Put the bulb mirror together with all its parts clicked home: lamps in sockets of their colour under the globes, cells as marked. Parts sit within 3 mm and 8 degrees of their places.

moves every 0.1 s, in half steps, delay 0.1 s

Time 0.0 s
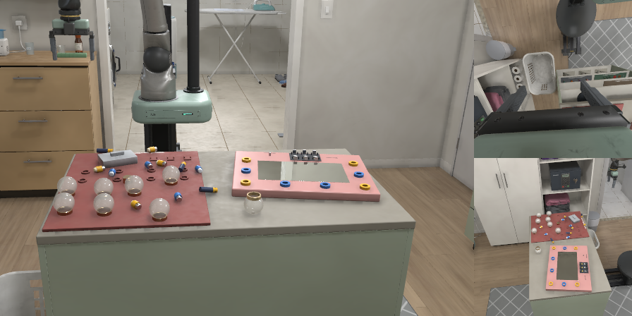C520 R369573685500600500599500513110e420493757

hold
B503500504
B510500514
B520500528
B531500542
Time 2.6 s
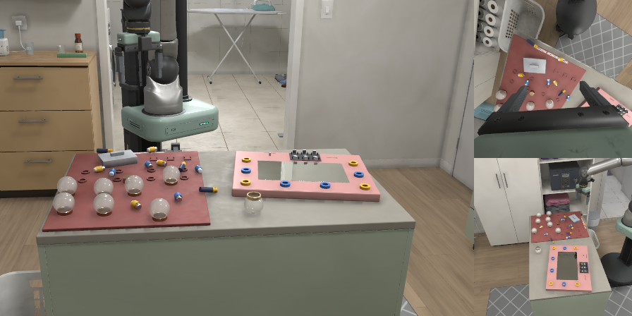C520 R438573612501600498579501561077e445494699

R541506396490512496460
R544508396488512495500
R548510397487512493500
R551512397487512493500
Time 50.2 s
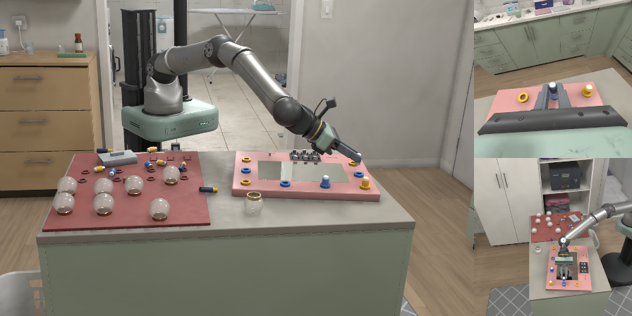C520 R591616578586550498497500400016e494559651

R503520500
R500510500
hold
hold
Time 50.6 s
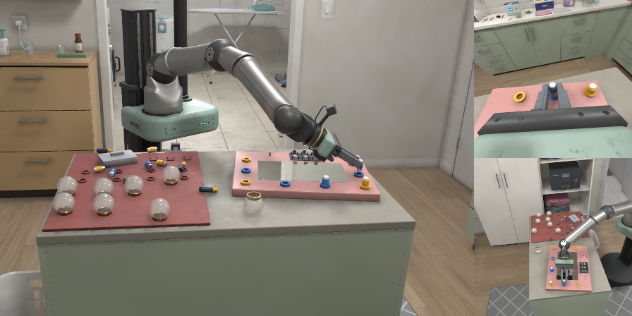C520 R591619578587550498497500400016e494560651

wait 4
R500504500
R501508499
R500512497
R499514499
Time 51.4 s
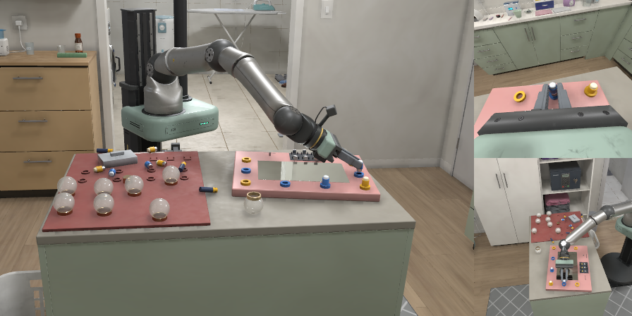C520 R591620577587550498497500400016e494562651

R500510500
hold
hold
hold
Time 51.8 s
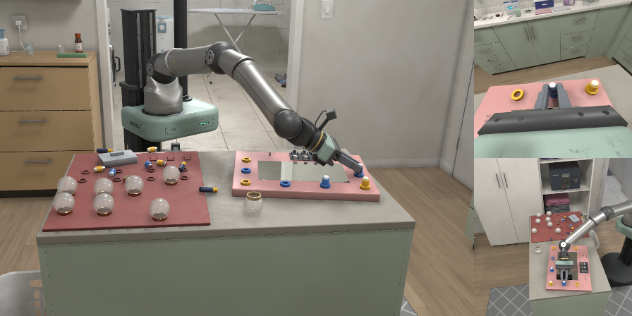C520 R591622577587550498497500400016e494562650

R500512500
R500524500
R500528500
R500540500
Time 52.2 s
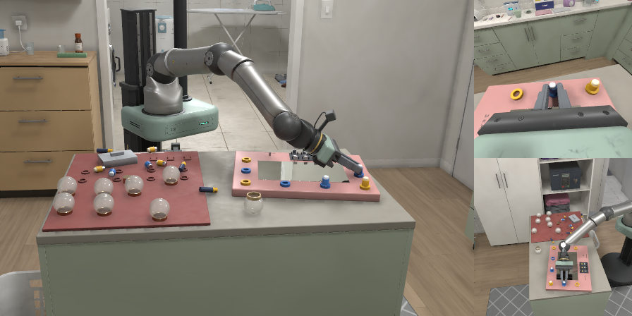C520 R591623577588548498497500400016e494564650

R499542501
R499536501e510514504
R499518501e512504508
R499500501
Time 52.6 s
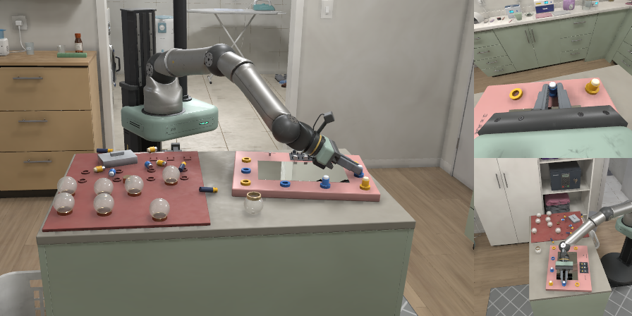C520 R591624577588548497497500400016e494564650

R499496501
hold
hold
R499496501500500500510
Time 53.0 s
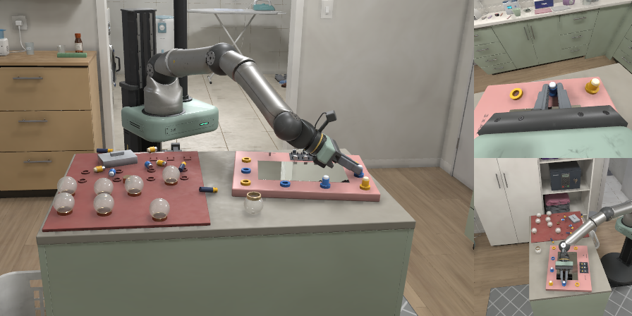C520 R591624577587550498497500400016e495563651

R499498501500500500508
R499498501
R500498500
R500484500
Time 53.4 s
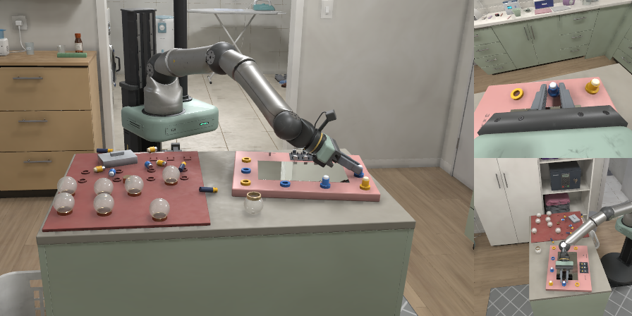C520 R591623578587550498497500400024e495563651

R496472499497498500500
R471468493486492503500
R441470484473486508500
R416472480462478512500
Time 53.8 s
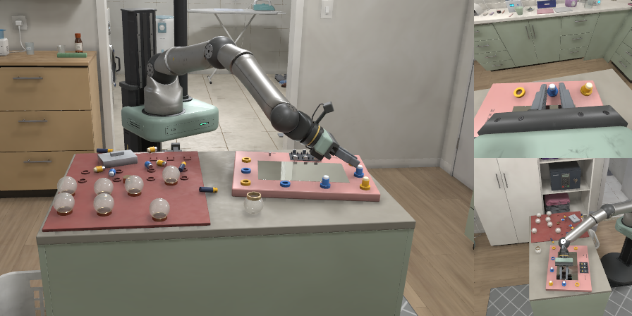C520 R585616576585552497503489401024e492555651

R399480480454472515500
R392486482451468515500
R390488486451466515503e463450504
R389492491453464516500
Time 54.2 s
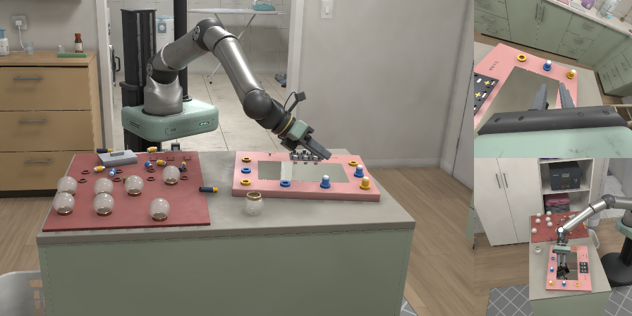C520 R561612572580560495528456415027e483542652

R389492496454462518500
R387494499455460516500
R387494505457458515500
R387496510457456515500
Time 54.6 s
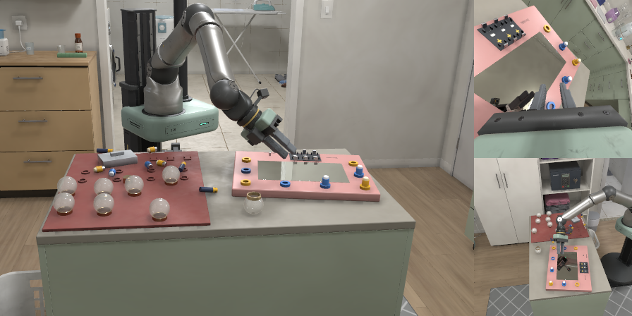C520 R536611572574567496555436447027e473532653

R389496515457454515503
R390498519458452513500
R391498522461452513500
R392498529462450512500
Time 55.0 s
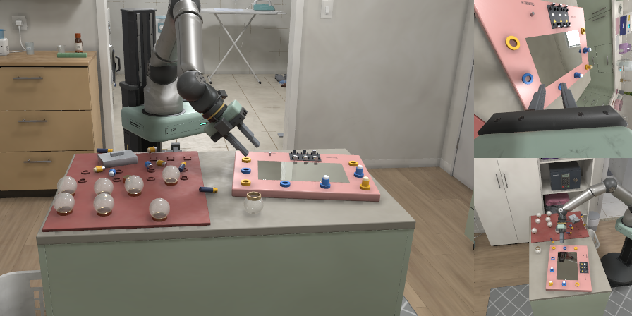C520 R512610576568573498573432492030e463524656

R392498534462448509500e461470516
R394500538462446509500
R397500544464444507500
R399500548463444504500
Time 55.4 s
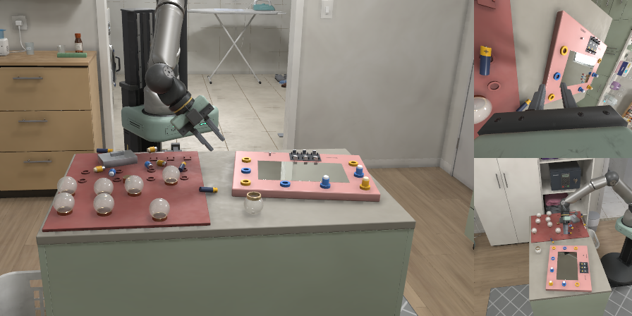C520 R491610583564577502572440536030e456519659

R402502554465442503500
R406502558466440501500
R409502560466440499500
R414502565466440496500
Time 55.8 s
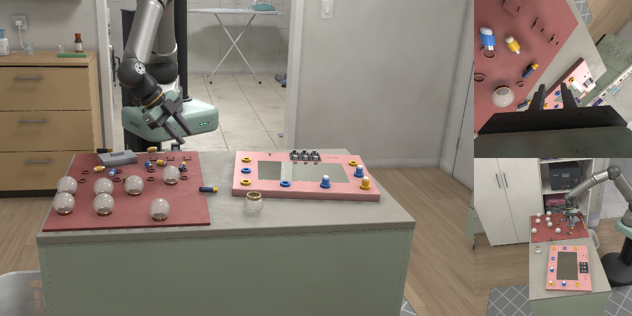C520 R467610597560579509542459581030e442511665

R419504567467440494500
R425506570467440491500
R429508571468442490500
R441510568471446487500
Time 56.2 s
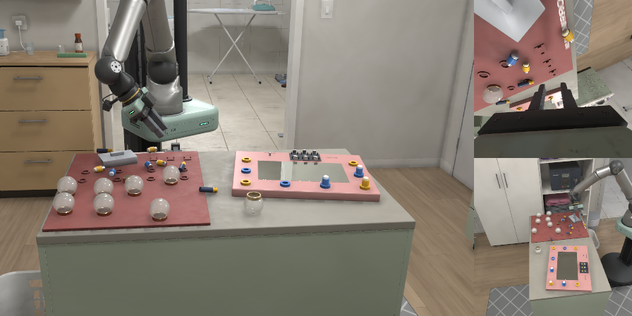C520 R450611613560579516498482598030e433507671

R450512560474452487500
R464518548480464490500e485498505
R476522535487474493500
R489522517493486496500
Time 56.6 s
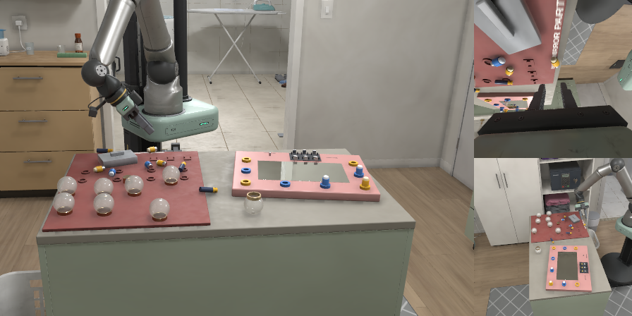C520 R441615624561577521469499595030e429507672

R496518504
R500510500
hold
hold
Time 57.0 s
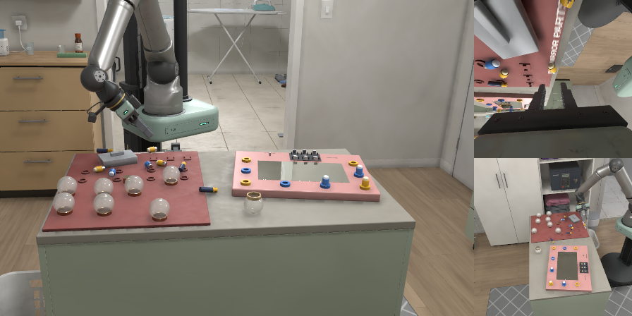C520 R441617624561576521467500595030e428508671

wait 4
R500506500497492500500
R500512500496482499500
R501524501494470497500
R501536501493464496500
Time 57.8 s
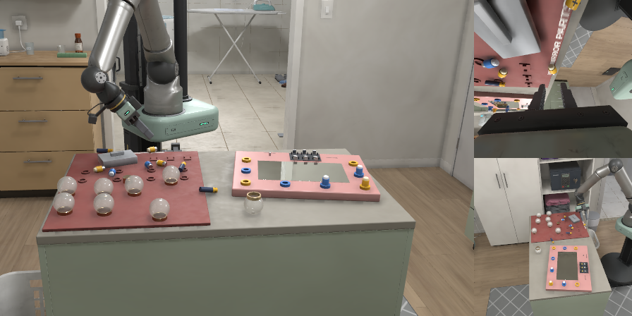C520 R441619624559577525458503591030e428510668

R501542501494476497500
R501542501496490499500
R499532501
R500520500500500500490
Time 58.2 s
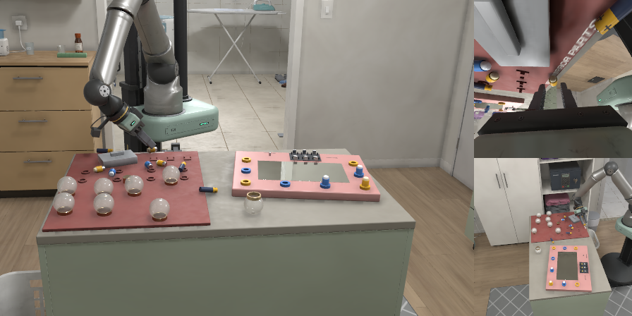C520 R441628624556577531445507583030e426515662

R500510500
hold
hold
R500500500500500500480
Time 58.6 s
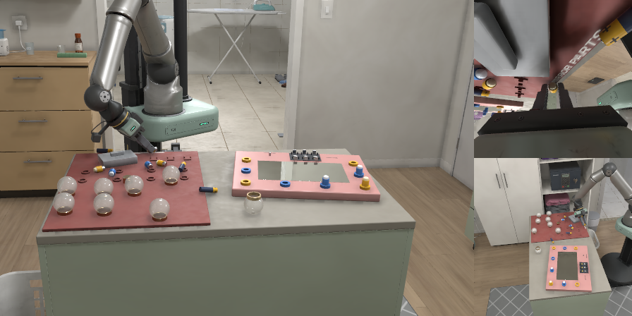C520 R441630624556577531445507583020e426515661

hold
hold
hold
R500484500
R504466496500498503500
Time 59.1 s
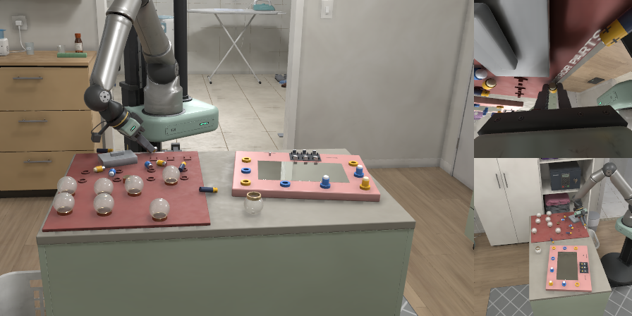C520 R441630624556577531445507583016e426515662

R517452478496490513500
R535444459493482526500
R551452444489476536500
R564466434485472537500
